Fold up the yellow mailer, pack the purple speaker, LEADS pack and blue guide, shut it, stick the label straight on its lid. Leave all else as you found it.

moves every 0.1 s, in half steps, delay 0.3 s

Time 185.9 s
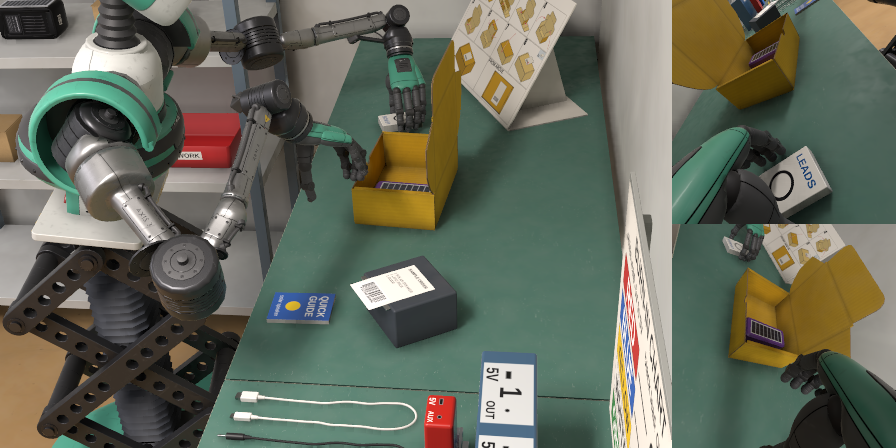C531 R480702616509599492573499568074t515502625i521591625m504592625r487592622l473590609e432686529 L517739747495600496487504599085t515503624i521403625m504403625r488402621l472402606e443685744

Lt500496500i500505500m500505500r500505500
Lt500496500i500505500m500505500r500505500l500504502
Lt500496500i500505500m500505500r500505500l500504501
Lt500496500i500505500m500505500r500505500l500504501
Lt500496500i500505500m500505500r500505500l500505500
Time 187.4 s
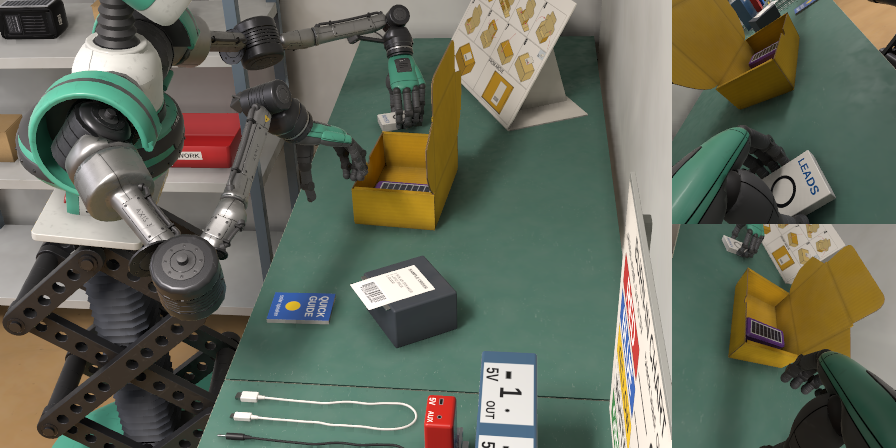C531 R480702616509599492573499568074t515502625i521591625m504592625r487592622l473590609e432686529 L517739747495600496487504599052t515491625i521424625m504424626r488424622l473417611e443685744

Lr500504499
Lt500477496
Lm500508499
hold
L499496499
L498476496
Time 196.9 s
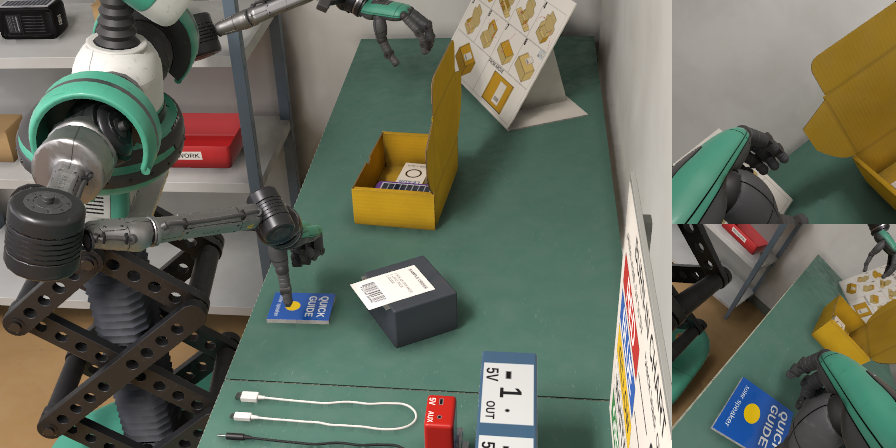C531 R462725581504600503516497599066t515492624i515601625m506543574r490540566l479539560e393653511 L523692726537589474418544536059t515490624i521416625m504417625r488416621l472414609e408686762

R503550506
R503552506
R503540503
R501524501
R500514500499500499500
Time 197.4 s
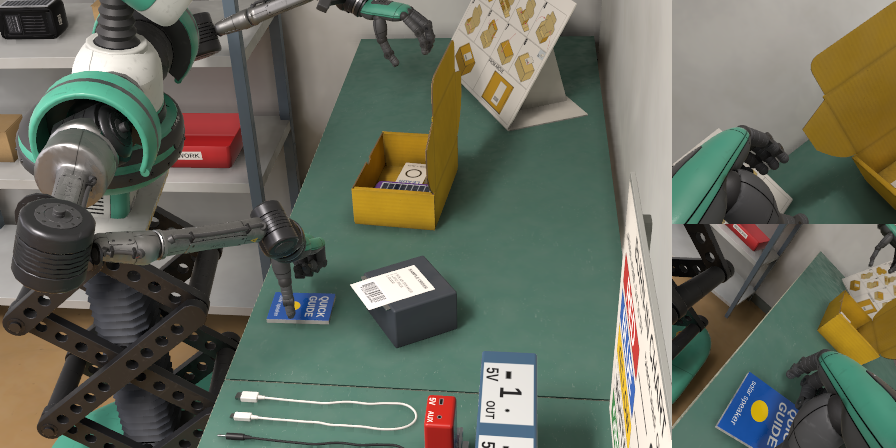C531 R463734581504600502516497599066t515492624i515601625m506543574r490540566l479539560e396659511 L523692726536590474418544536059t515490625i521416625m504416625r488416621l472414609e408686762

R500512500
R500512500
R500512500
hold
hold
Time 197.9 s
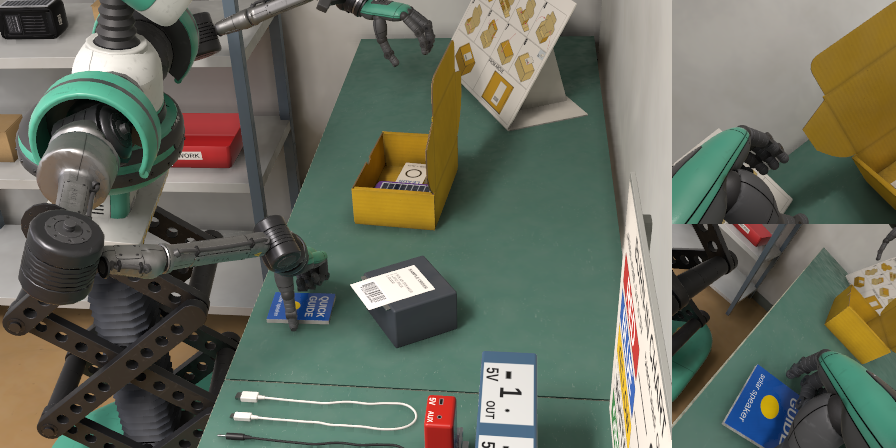C531 R463739582504600502516497599066t515492624i515601625m506543574r490540566l479539560e397662511 L523692726536589474418544536059t515490625i521416625m504416625r488416621l472414609e408686762

Rt500507501i499493501
R501506499t500508501
Ri500494501
Rt500508501i500495500
Rt500509501 L501500499
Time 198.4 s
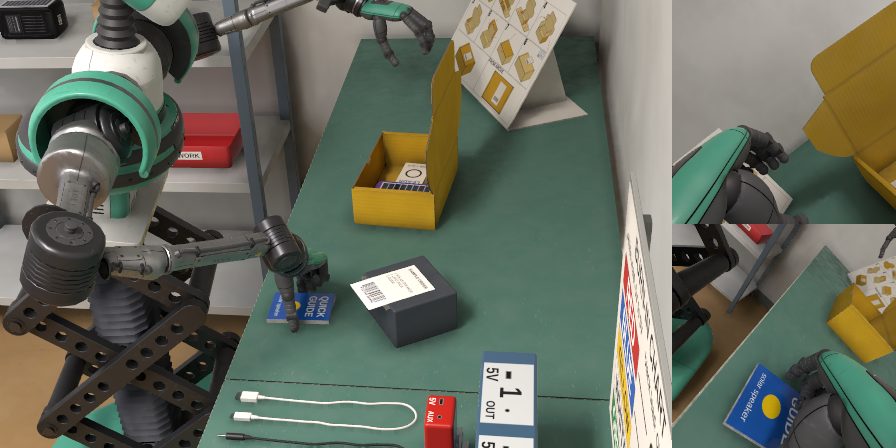C531 R463739582504600501516499599064t515491624i515598625m506543574r490540566l479539560e397663511 L523692726536589474418544536059t515490625i521416625m504416625r488416621l472414609e408686762

hold
Rt500509501i500494500
Rt500509501
Ri501494500
Rt500509501i501493501
Rt500504501i501493501
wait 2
Ri500495500
R499508499t500504501
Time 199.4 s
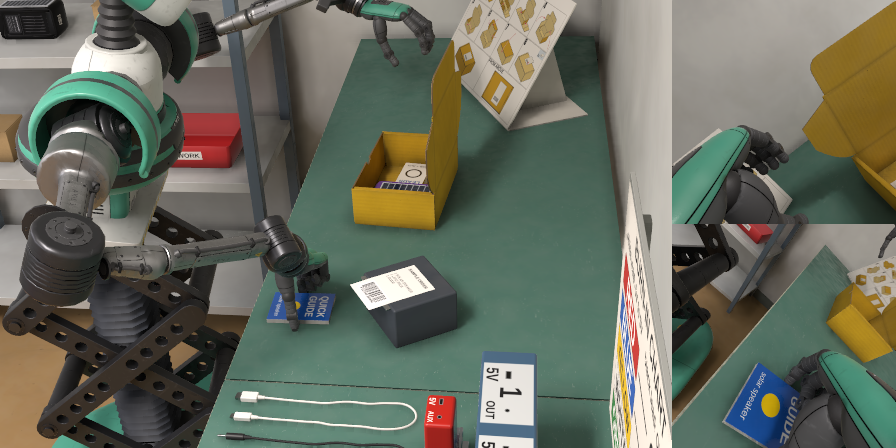C531 R463739582505600501516498599058t515494624i515590625m506543574r490540566l479539560e397663511 L523692726536589474418544536059t515490625i521416625m504416625r488416621l472414609e408686762

hold
Ri500495500
hold
Ri501494500
Rt500503501
Ri501494500
hold
Ri500494500
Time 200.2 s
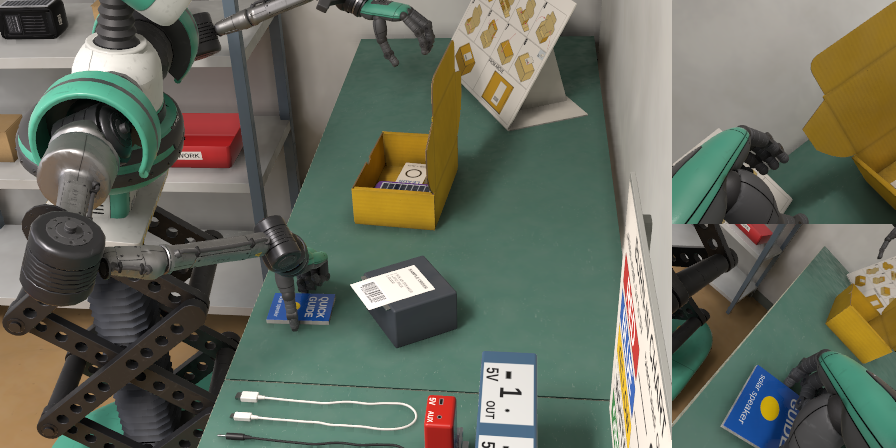C531 R463739582505600501516498599057t515493624i514587625m506543574r490540566l479539560e397663511 L523692726536589474418544536059t515490625i521416625m504416625r488416621l472414609e408686762

Rt500502500i500494500
hold
Ri501494501
hold
hold
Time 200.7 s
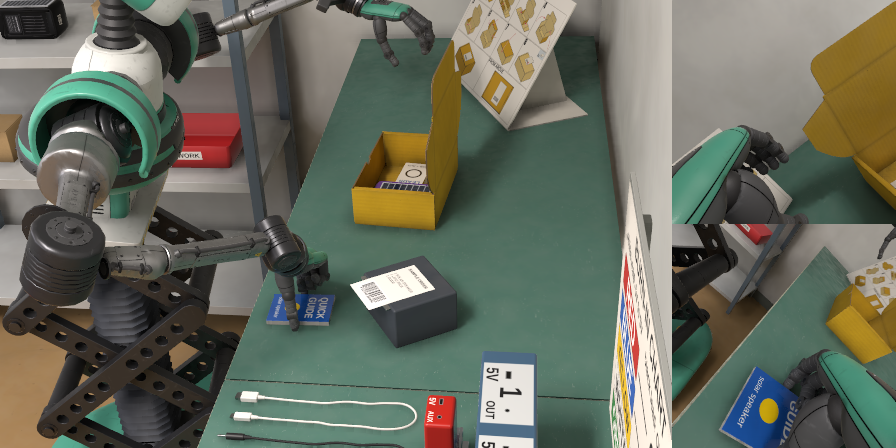C531 R463739582505600501516498599056t514493624i514584625m506543574r490540566l479539560e397663511 L523692726536589474418544536059t515490625i521416625m504416625r488416621l472414609e408686762

Ri500496500
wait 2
Rt501506501i501499500
Rt500511502i501494500m500500499r500500499l500500499
Rt501515502i502490499m500500497r500500497l500500497
Rt501517502i502487499l501500497
Rm500500497r500500497
Rt501517502i501489500m500500497r500500497l501501498
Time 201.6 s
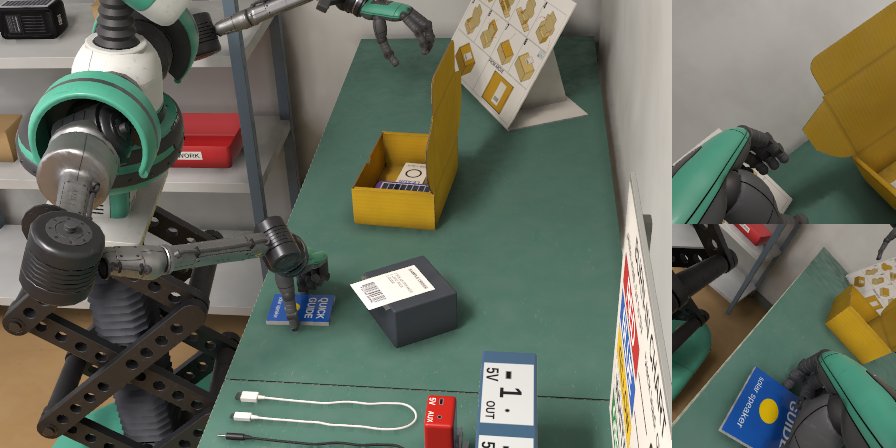C531 R463739582505600502516498599056t515493624i514584625m506543574r490540566l479539559e397663511 L523692726536589474418544536059t515490625i521416625m504416625r488416621l472414609e408686762

Rm500500497l500500498
Rm500500497r500500497l500500498
Ri501489499m500500497r500500497l500500498
R500504500
R500496500m500500497r500501497l500501498
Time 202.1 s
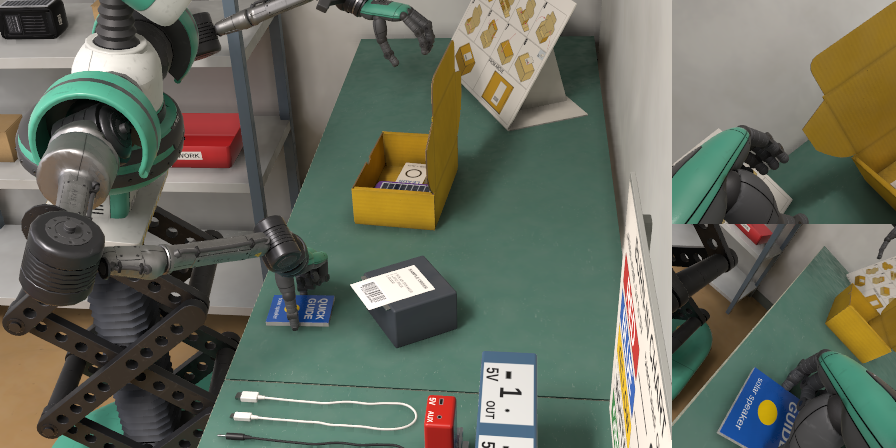C531 R463739582505600501516498599052t515495624i515581625m506543569r490540561l479540556e397663511 L523692726536589474418544536059t515490625i521416625m504416625r488416621l472414609e408686762

R500488500
R499480501
R500470503500502500500m500501498r499501499l500501498
R505460507500504500500
R512458516500510500500
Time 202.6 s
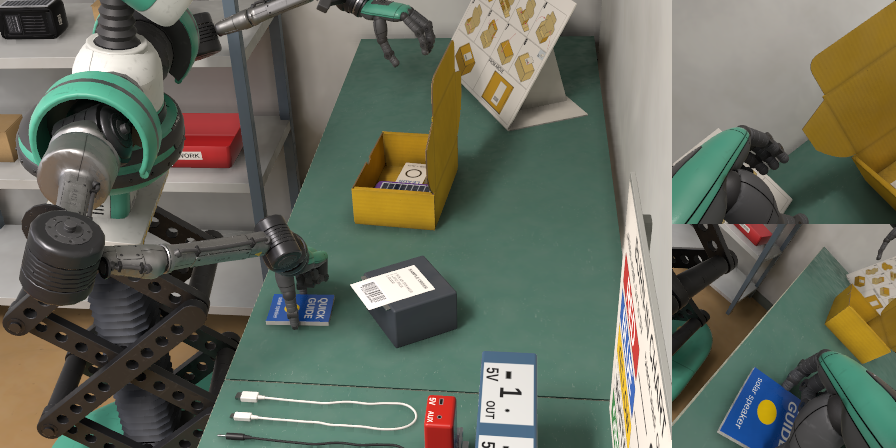C531 R463738582504600502516498599051t515497624i515581625m506543565r490541557l479541553e397662511 L523692726536590474418544536059t515490625i521416625m504416625r488416621l472414609e408686762

R519460526500516500500r500502499
R531468543501524501500
R543472556501534501500
R552474567500540500500e549578515
R555474570500544500500e561582526
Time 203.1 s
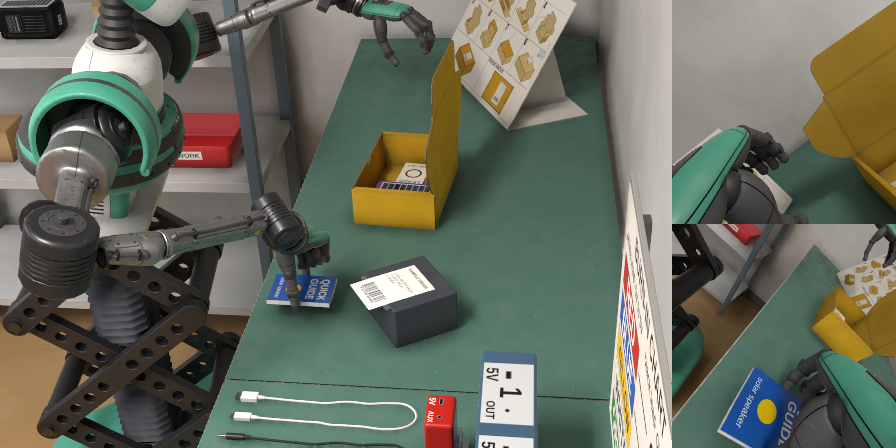C531 R466729585504600501524498597051t515497624i515581625m506544563r490542556l478542551e398663511 L523692726536589474418544536059t515490625i521416625m504416625r488416621l472414609e408686762

R555474576501544499500e572580537
R555476576501544499500
R556474578500546497500
R556476581499546499500
R554476583499546499500
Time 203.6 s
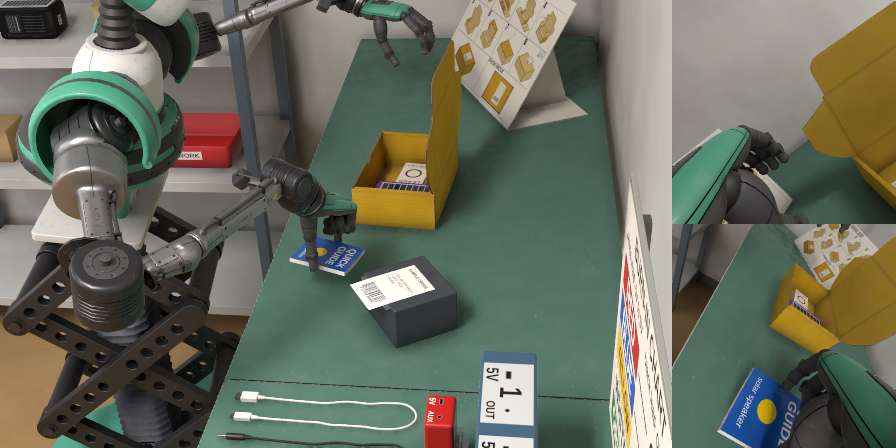C531 R478723600504600500553498585051t515497624i515581625m506544563r490543556l478542551e410679516 L523692726536590474418544536059t515490625i521416625m504416625r488416621l472414609e408686762

R553480581500546500500
R551482580500546500500
R549486580499544499500
R544488579499542499500
R543490578499542499500
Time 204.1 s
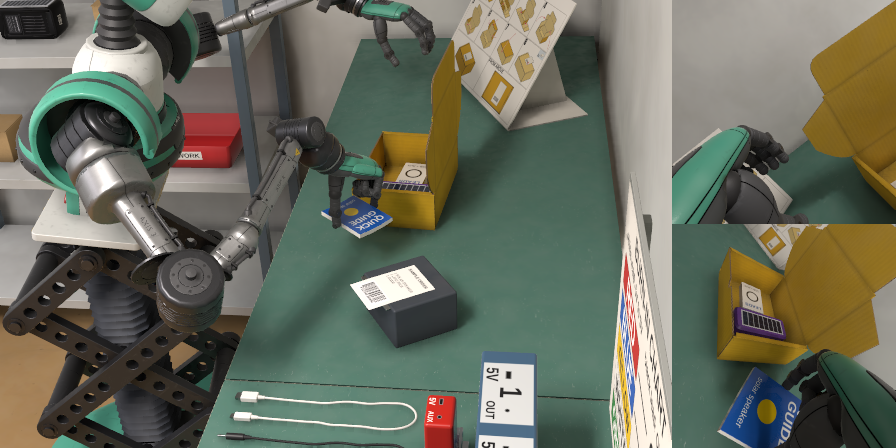C531 R493717622504600499584498555051t515497624i515581625m506544563r490543556l478542551e437696540 L523692726536590474418544536059t515490625i521416625m504416625r488416621l472414609e408686762

R541494576499542499500
R540496578499540499500
R539500576499540499500
R537502575500538500500e531480602
R534504575500538500500e525476599
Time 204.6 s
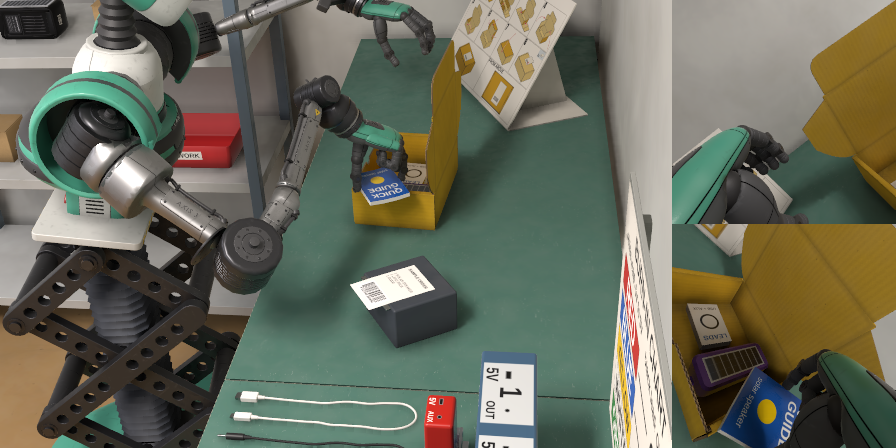C531 R505714642503600497598498521051t515497624i515581625m506544563r490543556l478542551e452698566 L523692726536590474418544536059t515490625i521416625m504416625r488416621l472414609e408686762

R533504571500536497500e521468595
R522504550499526499500e513472566
R509502522
R501502501
hold
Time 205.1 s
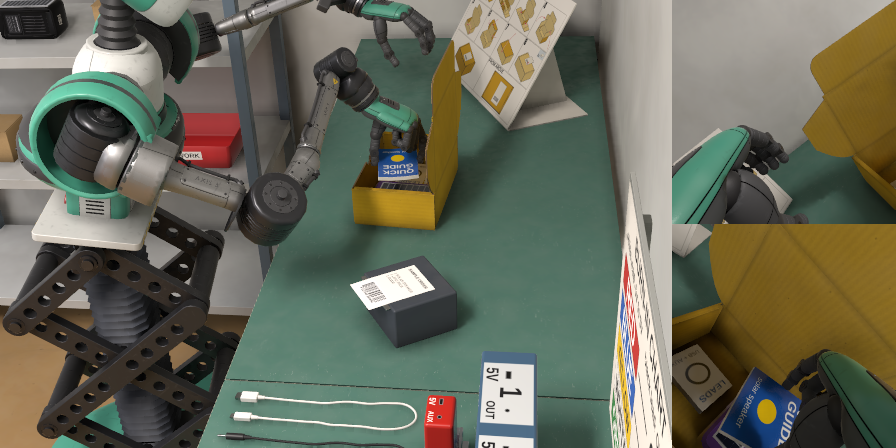C531 R514715660502600496599497488051t515497624i515581625m506544563r490543556l478542551e458691590 L523692726536590474418544536059t515490625i521416625m504416625r488416621l472414609e408686762

hold
R500514500
R500532500
R500552500
R500558500
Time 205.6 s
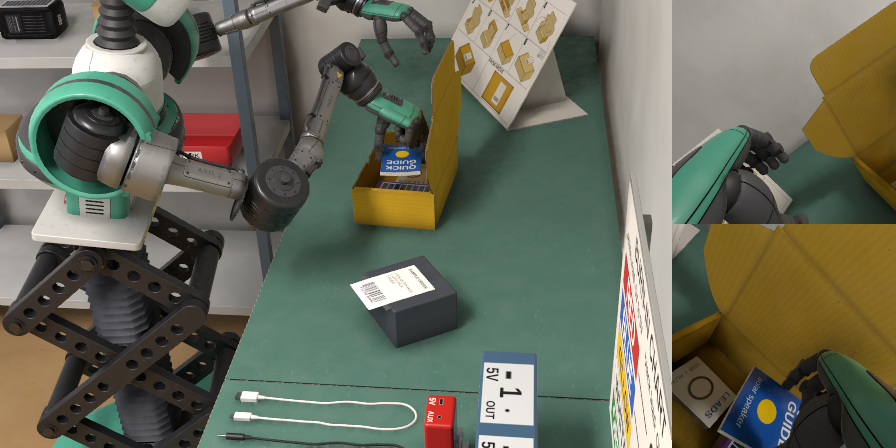C531 R514715661502600496599497486051t515497624i515581625m506544563r490543556l478542551e458691590 L523692726536590474418544536059t515490625i521416625m504416625r488416621l472414609e408686762

R499544499
R499526499
R500512500501500499500
R500512500t501510501i500491499
Rt500503501i500497500
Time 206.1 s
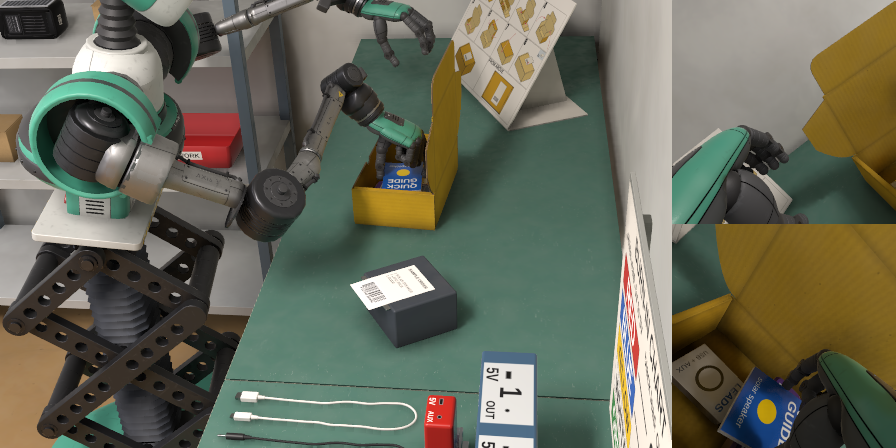C531 R514726661502600496599497486051t515497624i515581625m506544563r490543556l478542551e455696589 L523692726536590474418544536059t515490625i521416625m504416625r488416621l472414609e408686762

Rt500499500i500501500
Rt500499500
Rt500499500i500502500
Rt500498500i500502500
Rt500495499i500507500m500500502r500499501l500499501
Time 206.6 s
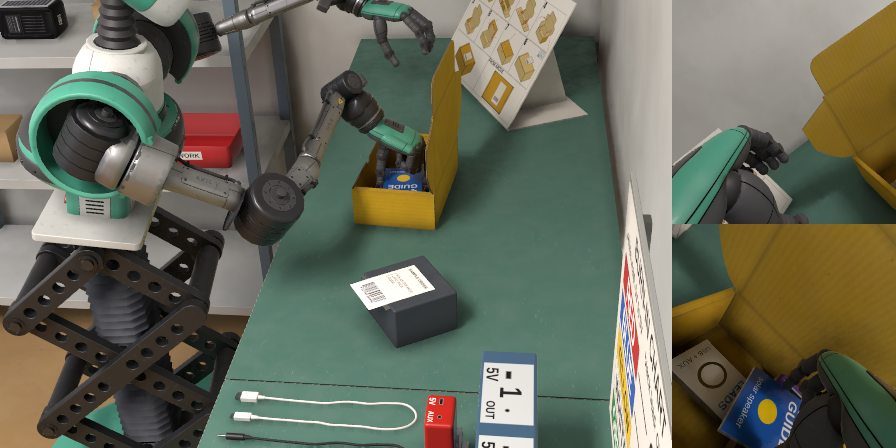C531 R514728661502600496599497486053t515496624i515582625m506544563r490543556l478542551e455696589 L523692726536590474418544536059t515490625i521416625m504416625r488416621l472414609e408686762

Rt500493499i500516500m500499506r500499502
Rt500495499i500514500m500498507r500498506l500499504
Rt500499500m500499507r500499504l501499504
R499496499t500503501m500500506r500497504l501499506
R498474496t500504501m500501504r500499505
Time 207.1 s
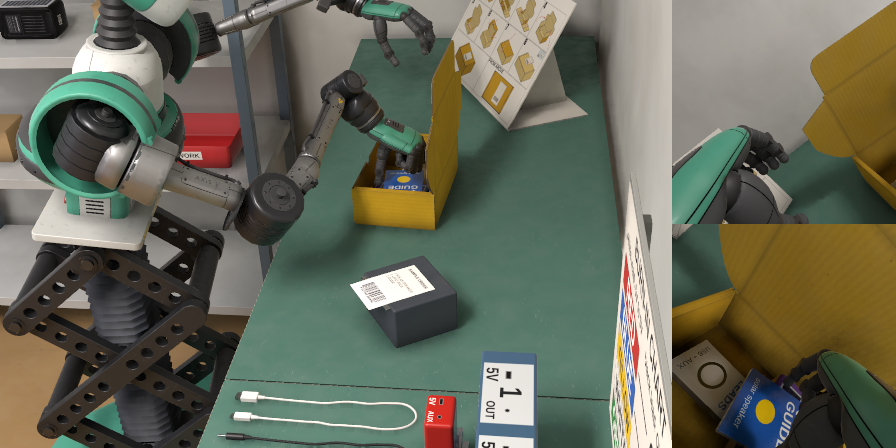C531 R514728661502600496599497486066t515489623i515596626m506544567r490542557l478541552e455696589 L523692726536589474418544536059t515490625i521416625m504416625r488416621l472414609e408686762

R495450493500498500500t500505501l500499504
R490436488500494500500l500500502e512478484
R485438481500490500500e513480474
R482438472500486500500r500500501
R477442463499482501500e511480450
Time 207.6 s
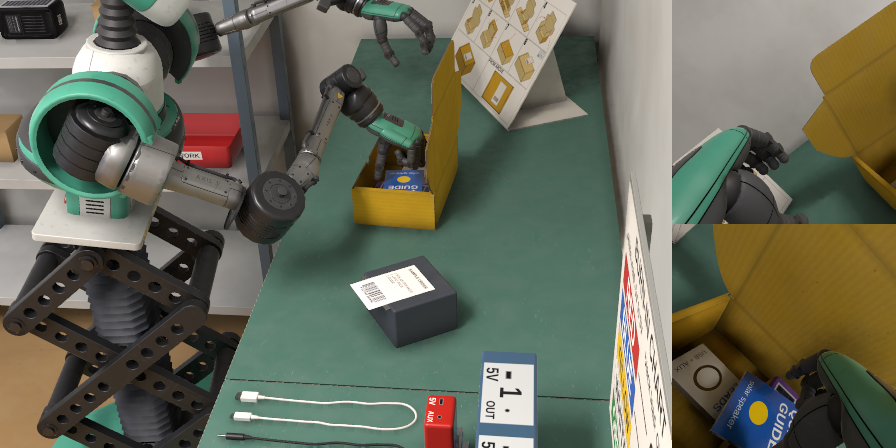C531 R514722660502600496599497487064t515493624i515600625m506544574r490540565l478539559e456694588 L523692726536589474418544536059t515490625i521416625m504416625r488416621l472414609e408686762

R473442456499478501500e514462431
R470448453499478501500e514452423
R479466467500484500500e506466446
R489486485
hold
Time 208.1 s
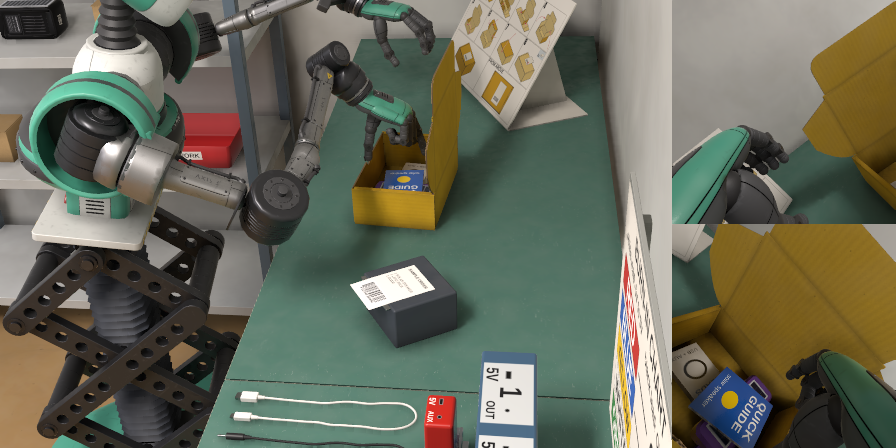C531 R508707652503600496600497501063t515494624i515600625m506544574r490540566l478539559e459687574 L523692726536589474418544536059t515490625i521416625m504416625r488416621l472414609e408686762

hold
hold
R500500500
B499500500
B490499501
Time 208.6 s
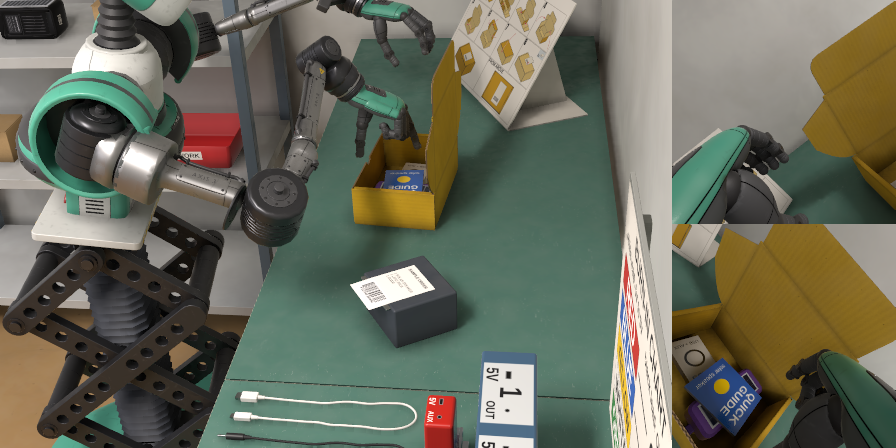C531 R506704649503600497600497507063t515494624i515600625m506544574r490540566l478539559e459685571 L523692726536589474418544536059t515490625i521416625m504416625r488416621l472414609e408686762

B476499502
B462499502
B459499502
B465499502
B482500502
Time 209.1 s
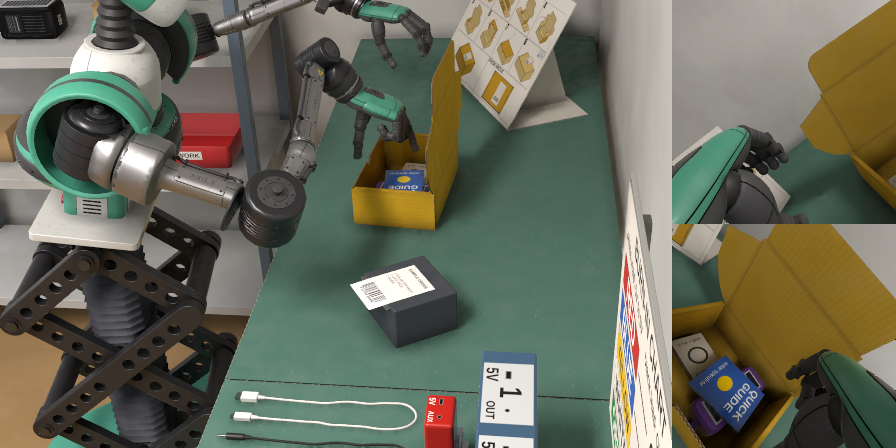C531 R502705649503600497600498507063t515494624i515600625m506544574r490540566l478539559e451685571 L518693726536590474417543536059t515490625i521416625m504416625r488416621l472414609e399686762

hold
hold
hold
R493494499500500500500
hold
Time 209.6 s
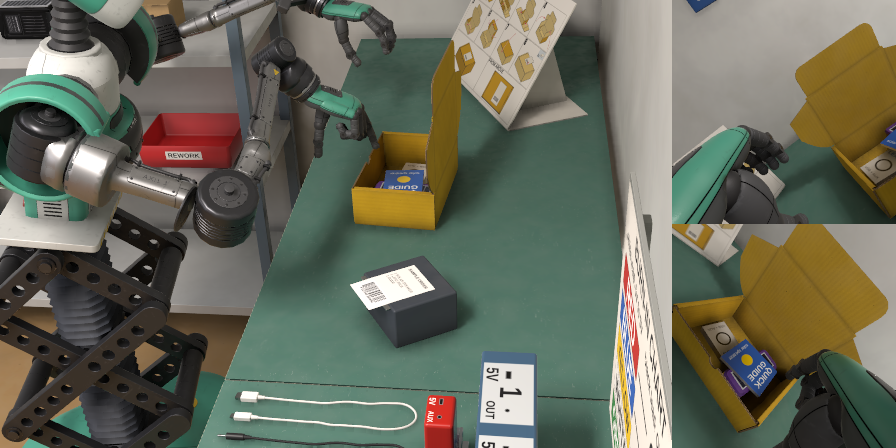C531 R489704650504600497600497507063t515494624i515600625m506544574r490540566l478539559e443685572 L505692728537589475417544535059t515490625i521416625m504416625r488416621l472414609e390686762

hold
hold
hold
hold
hold
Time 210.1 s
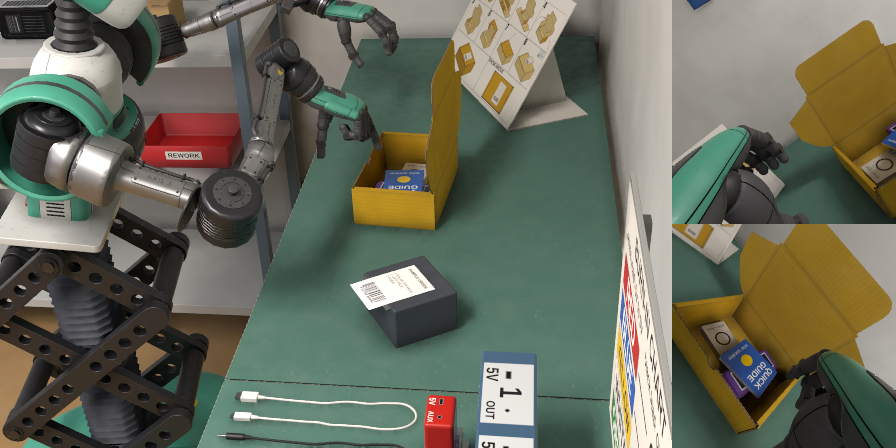C531 R489704650503600496600497507063t515494624i515600625m506544574r490540566l478539559e443685572 L504692728537589475417544535059t515490625i521416625m504416625r488416621l472414609e389686762

Rm500500501
Rt500498500i502502500m500500510r500500503l501499501
Rt500496499i504504499m499508529r499499521l502496511
Rt500495499i505505499m498536546r497522548l500507536
Rt500496499i504504499m498559540r495556552l495538547
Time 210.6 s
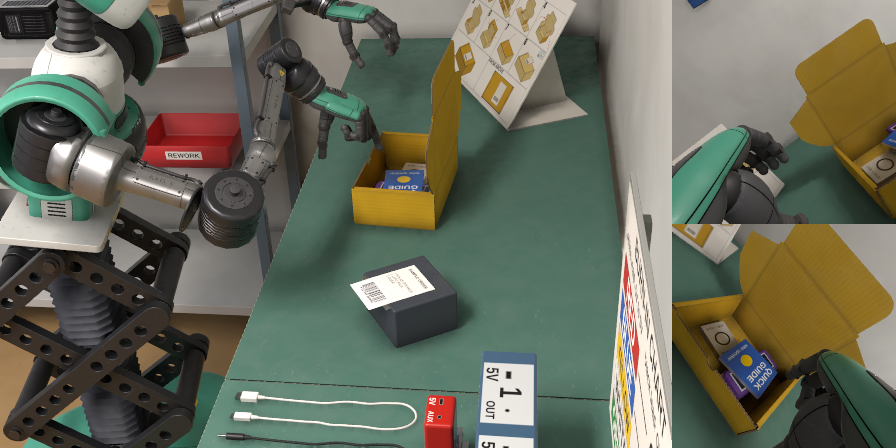C531 R489704650503600496600497507063t515494624i515600625m506544575r490540566l478539559e443685572 L505692728537589474417544535059t515490625i521416625m504416625r488416621l472414609e389686762

Rt500497499m499553521r498561533l491564531
Rl493557508
Rm500511499r502518498l498527497
Rr501510498l501509497
Rr500507499l500505497
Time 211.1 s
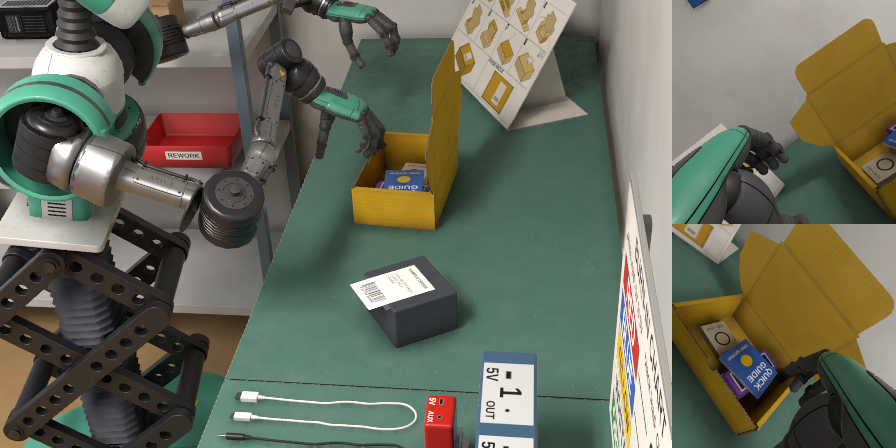C531 R489704650503600496600497507096t515488623i521606624m504595626r486585624l475571609e443685572 L505692728537589474417544535059t515490625i521416625m504416625r488416621l472414609e389686762

hold
R503496494500500497500t500508501i500498501m500496500r500496500l499497502 L504498498
R514482467503504481500t500513501i500492501m500491500r500489500l500491504 L531494493495500493500
R527466435506510462500t500516501i500489501m500487500r500488500l500489505 L562490486494502486500
R535458415508512450500t500514500i500487500m500487500r500488500l500490503 L578490480492502482500
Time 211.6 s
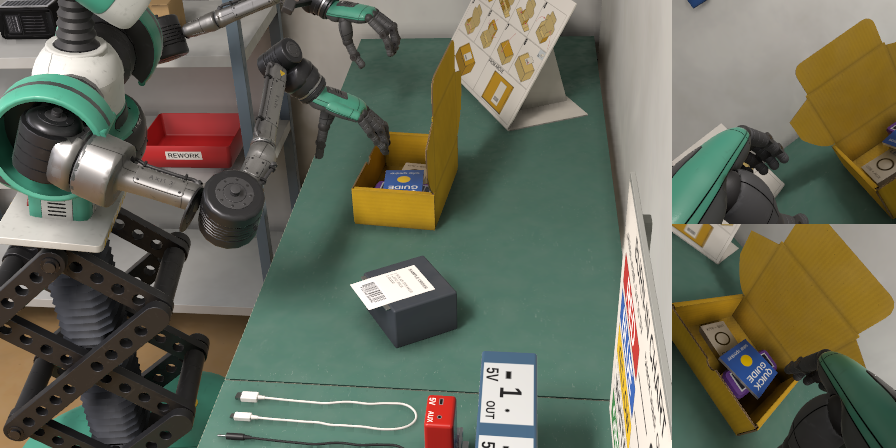C531 R489704650503600496600497507096t515488623i521606624m504606625r488607621l473602604e443685572 L505692728537589474417544535059t515490625i521416625m504416625r488416621l472414609e389686762

R537458412509512449500t500507500i500489500m500487500r500488500 L583488478491502481500
R539458413508512450500i500499500m500499500r500494500l500499500 L581488480491502481500
R539458416508512450500t500508500i500498500m500498500r500494500l500500499e457496420 L581488480491502481500
R539458416508512450500t500503500i500498500m500498500r500498500e456494424 L581488480491502481500
R536462419508512453500i500496500m500495500r500497500l500499500e455496434 L578488480489502482500
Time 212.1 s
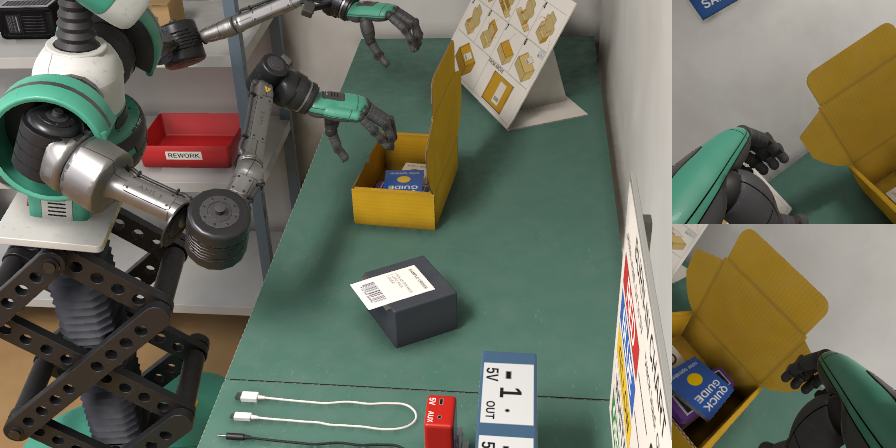C531 R498695633537593500593463498066t515507624i521589625m504588625r488588621l472586609e436686552 L521690723546583468424555534059t515490625i521416625m504416625r488416621l472414609e405691756

R522478447504508469500i500495500m500496500r500499500 L552494485
R510490480t500503500i500499500m500500501 L522496493498500493500
R500498500500500497500t500507500i500497500m500499500
Rt500499500
hold
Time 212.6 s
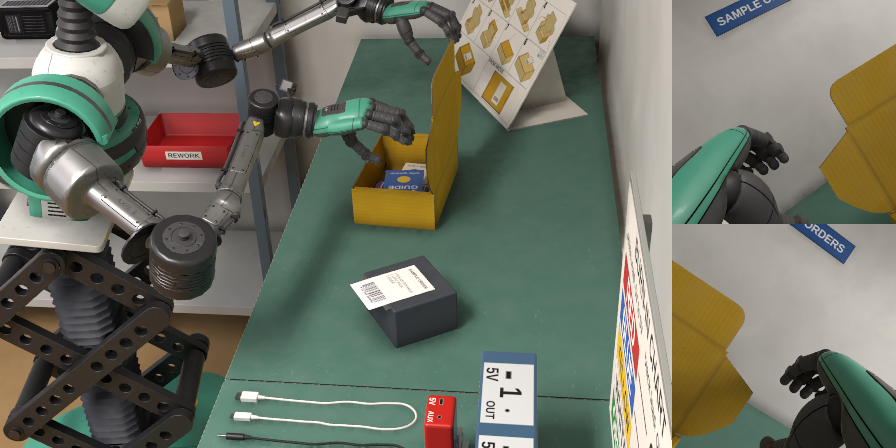C531 R507686616567574500574434488060t515510624i521586625m504585625r488585621l472587609e427685540 L539687717554575462432566532059t515490625i521416625m504416625r488416621l472414609e418694746

R515504495 L512502492
R541512491 L535510483
R560516490 L553516478499498501500
R565518492 L558518475
R561514493e513498512 L554516474
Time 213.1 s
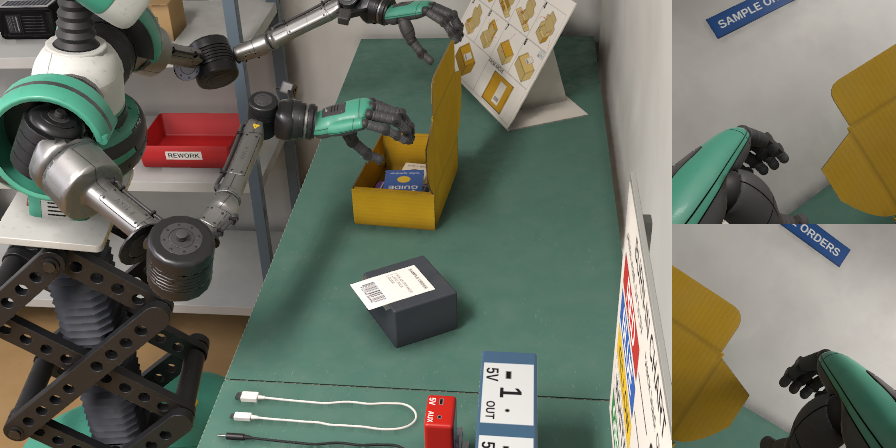C531 R509687616567574500574433488059t515510624i521584625m504584625r488585621l472586609e428685540 L540687717556574462433567532059t515490625i521416625m504416625r488416621l472414609e420694744

R555512499501500499500e513496515 L546514471
R550512502e515498519 L540514471
R546510507 L534510472
R541512511 L528514469
R539508514 L524510468
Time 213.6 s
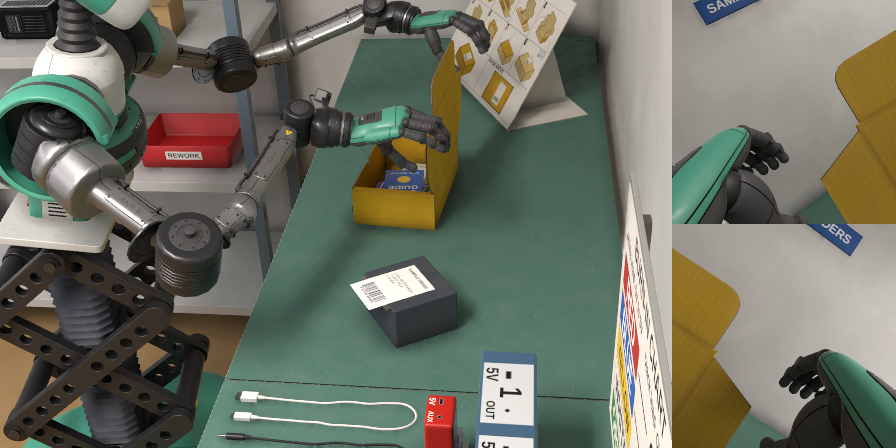C531 R524691614567574500574434488059t515510624i521584625m504584625r488585621l472586609e431685544 L553692710555574462432566531059t515490625i521416625m504416625r488416621l472414609e431692734

R523506519 L509506473
R501502523 L488502478
R483500528 L471500484
R477498528 L466500487
R481500523 L473500491
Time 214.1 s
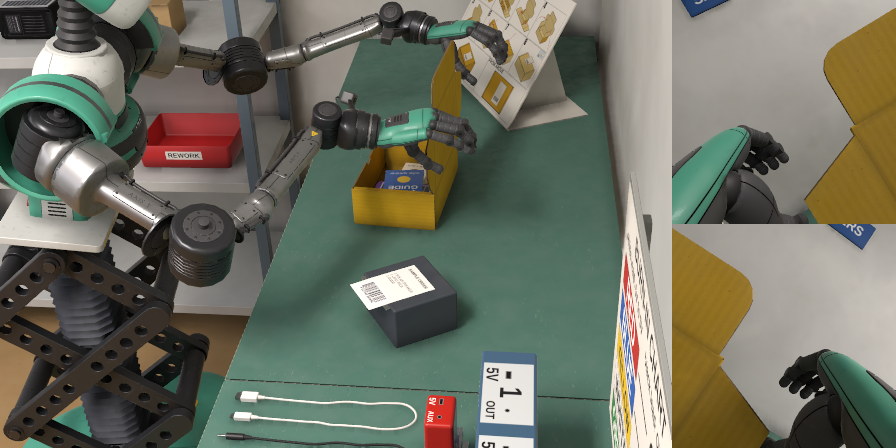C531 R533694618567574500574434488059t515510624i521584625m504584625r488585621l472586609e434686550 L559694702555574462432566531059t515490625i521416625m504416625r488416621l472414609e434692730

R491500516 L487500493499500501500
Rt506500501 Lt505500500
Rt508500501 Lt506500500
Rt509501501 L498500496t507500500
R498498509t510501501 L497500494t508500500
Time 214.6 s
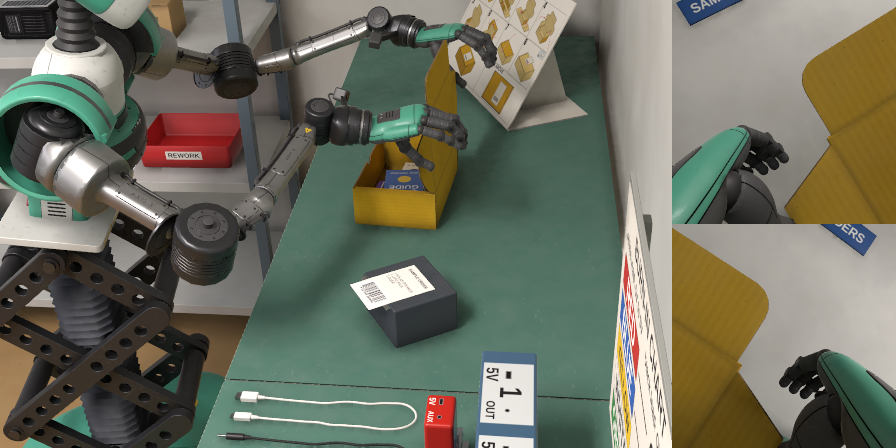C531 R529694622567574500574433488060t510510624i521584625m504584625r488585621l472586609e435687552 L553694700556574463432567531059t510490624i521416625m504416625r488416621l472414609e430695733

R494498519t511501501 L490500491t509499501
R487500529t512502501e511498515 L480500484t510499501
R476500535t513502501 L467500486t511498501
R467502532501500501500t513503501 L460504487499502501500t512498501
R470504532506492505500t508502500 L458506486499508507500t510499500
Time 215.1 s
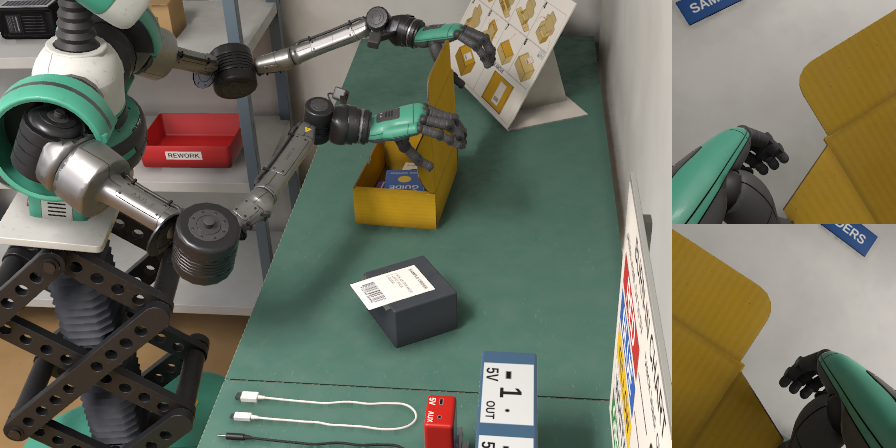C531 R528693624567574500574433489061t510508624i521584625m504584625r488585621l472586609e435687552 L551694700556574463432566531060t510491624i521416625m504416625r488416621l472414609e428696734

R477506533509486508500 L465506479496516513500
R488502525507488507500t502500500 L478504482498514511500
Lt503499500
Rt500499500 Lt501499500
Rt499499499 Lt500499500
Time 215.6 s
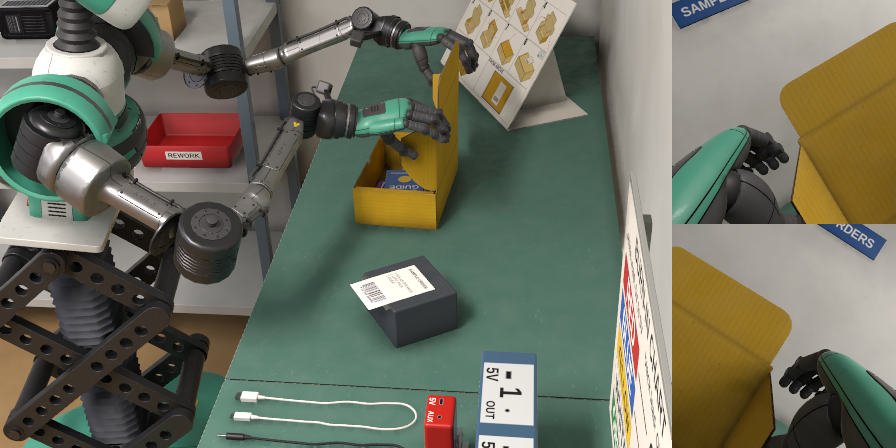C531 R522694631564576508577437491058t521512625i521584625m504584625r488585621l472586609e435688553 L542695697549577458431563535059t520490624i521416625m504416625r488416621l472414609e423698738

Rt498499499 Lt499499500
Rt497499499 Lt498499500
Rt497499500
Lt499500501
Rt499499500 Lt499500501
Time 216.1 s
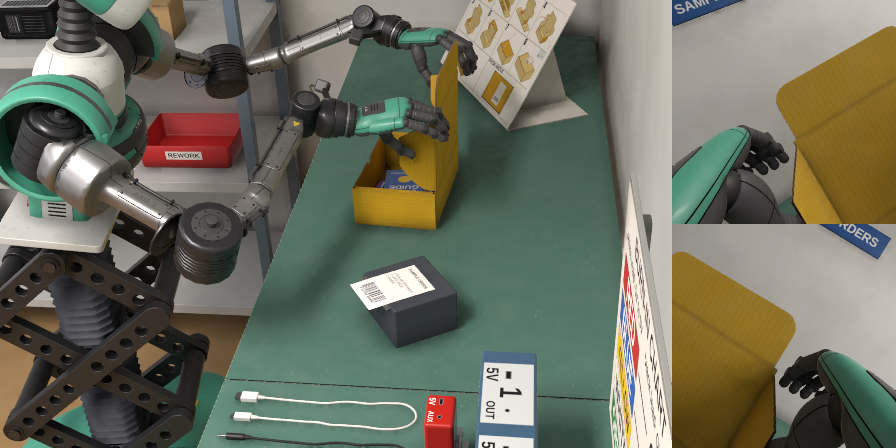C531 R522694632564577509577437492059t518510624i521584625m504584625r488585621l472586609e435688553 L542695696547577457431562537059t518490624i521416625m504416625r488416621l472414609e424697738

hold
Lt500499500
hold
R499500501501498501500 L499500499499500501500
R499500507506492505500t500500501 L497500492499510507500
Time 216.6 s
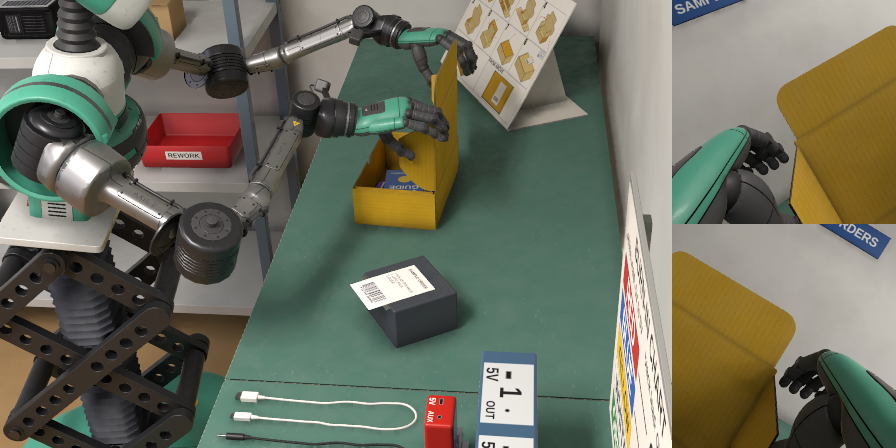C531 R522694632564577509577437492059t515510624i521584625m504584625r488585621l472586609e435688553 L542695696547577457431562537060t515491625i521416625m504416625r488416621l472414609e424697738

R499500513510484509500 L494500486496520513500
R498498517512480514500t501500501 L494498480495524517500t502499500
R498498517513478515500t502501500 L494498483497526519500
R498498517513476515500 L494498483497526519500
R501502514515474514500t504501500e495484482 L494500486495526520500t503499499
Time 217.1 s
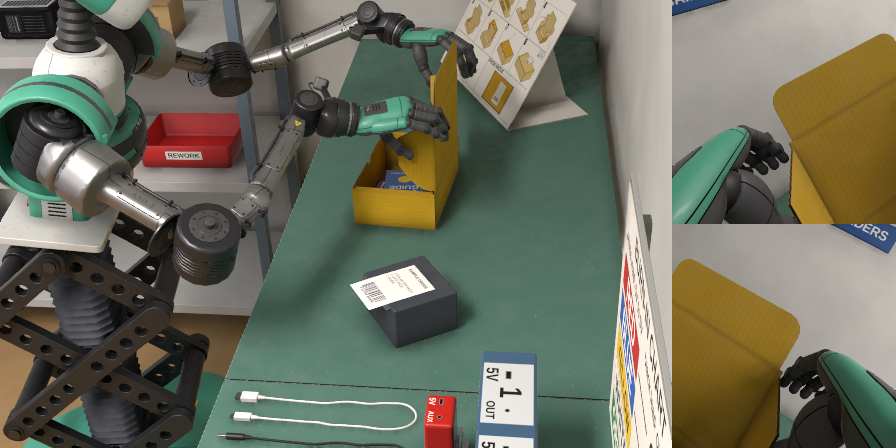C531 R522695635558580519581442496060t513509625i521584625m504584625r488585621l472586609e435687552 L541695694536580452431558543059t514490625i521416625m504416625r488416621l472414609e428695736

R503502514515472514500t504501500 L494500486495526520500t504498499
R503502514515472514500t505501500 L494500486495528520500
R505502521516470515500t505502500i501500500 L494502480495530520500
R505502524516472515500 L490502475495528520500t504497501
R494506521510482509500 L482506484496518513500t504496501
